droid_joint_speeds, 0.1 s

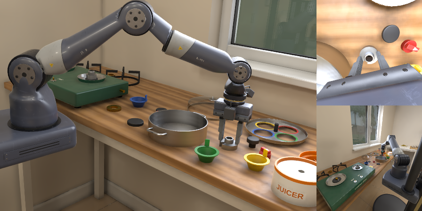R joints 45 66 43 0 71 -65, 506 -443 881, 0 0 -100, 34 -94 0, 43. Torso joints 508. Base. Camera -404 -1068 1350, 65 69 -33, 74 -67 5

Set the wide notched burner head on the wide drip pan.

[-0.01, 0.00, 0.00, 0.00, 0.01, 0.01, 0.86, 0.000, 0.000, 0.000, 0.00]
